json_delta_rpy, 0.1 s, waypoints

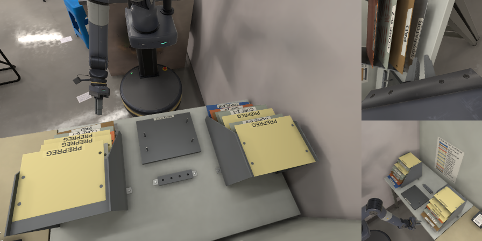R 578 -294 58, 75 -22 -62, -63 -52 -58, 14. Base. Camera 1041 -71 798, -42 17 -89, 22 97 8

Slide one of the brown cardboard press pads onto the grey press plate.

{"arm": {"position": {"x": 7.9, "y": -16.2, "z": -1.9}, "rotation": {"roll": 7.8, "pitch": -10.0, "yaw": -3.0}, "grip": 0.13}, "base": {"forward": 0.6, "left": 0.0, "turn_left": 0.0}}
